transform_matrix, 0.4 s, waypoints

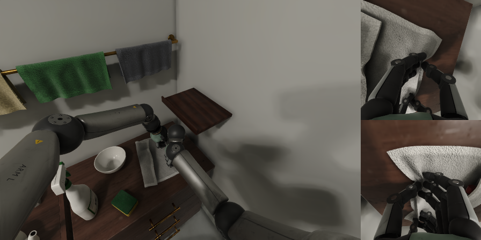R 581 -38 21, 11 7 -99, -43 90 1, 1, tips 0 -8 145, 23 16 144, 0 11 148, -23 -2 145. L 702 3 40, 29 -21 -93, 42 -85 32, 2, tips 0 10 146, 23 2 145, 0 -9 148, -23 -16 145. Base. Head -8 42. Camera 138 -11 706, 73 -10 -67, -14 -99 0
right matrix: -0.894 -0.434 0.113 0.581 -0.429 0.901 0.066 -0.038 -0.130 0.010 -0.991 0.021; gripper: 0.001; thumb: 0.000 -0.008 0.145; index: 0.023 0.016 0.144; middle: 0.000 0.011 0.148; ring: -0.023 -0.002 0.145
left matrix: 0.863 0.415 0.287 0.702 0.480 -0.850 -0.214 0.003 0.155 0.323 -0.934 0.040; gripper: 0.002; thumb: 0.000 0.010 0.146; index: 0.023 0.002 0.145; middle: 0.000 -0.009 0.148; ring: -0.023 -0.016 0.145
base: 0.000 0.000 0.000
head: -0.140 0.732

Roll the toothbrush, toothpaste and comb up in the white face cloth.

right matrix: -0.886 -0.436 0.160 0.582 -0.431 0.900 0.070 -0.041 -0.174 -0.007 -0.985 0.023; gripper: 0.000; thumb: 0.000 0.008 0.138; index: 0.023 0.015 0.145; middle: 0.000 -0.004 0.143; ring: -0.023 -0.006 0.143
left matrix: 0.863 0.415 0.287 0.703 0.480 -0.850 -0.214 0.003 0.155 0.323 -0.934 0.040; gripper: 0.000; thumb: 0.000 0.000 0.142; middle: 0.000 0.001 0.145
